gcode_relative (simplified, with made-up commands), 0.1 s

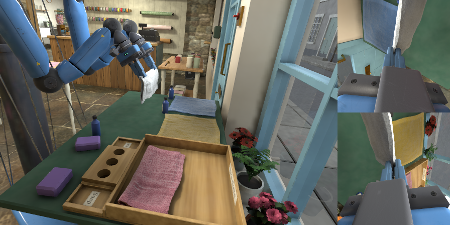R 466 42 985, 56 -1 -83, 83 0 56, 9. L 469 240 984, 56 -1 -83, -83 1 -56, 5. Base. Camera 705 -774 1189, -12 91 -40, 99 16 6

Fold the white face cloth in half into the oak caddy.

T1 G91 G1 X0.0 Y0.0 Z0.0 A0.0 B0.0 C0.0 S7.2
T2 G91 G1 X0.0 Y0.0 Z0.0 A0.0 B0.0 C0.0 S4.6
M100 (base) 0.1 -16.8 0.0
